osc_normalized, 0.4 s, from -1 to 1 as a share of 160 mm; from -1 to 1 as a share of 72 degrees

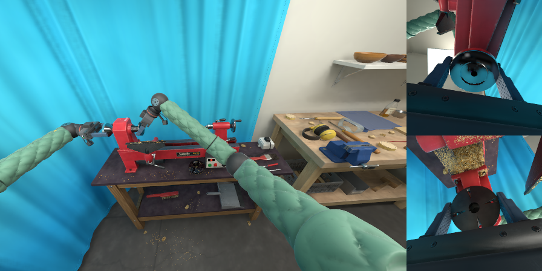R 821 296 281, -4 64 -76, -100 3 8, 79. L 824 471 287, -4 -100 0, 100 -4 2, 77. Base. Head -5 36. Camera 152 0 718, 80 -7 -60, -9 -100 1

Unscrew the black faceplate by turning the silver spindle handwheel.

[0.006, 0.000, 0.002, -0.006, -0.217, -0.001, -0.26, -0.002, -0.001, 0.001, 0.000, 0.000, 0.000, -0.22, 0.000, 0.000, 0.000, 0.000, 0.000]
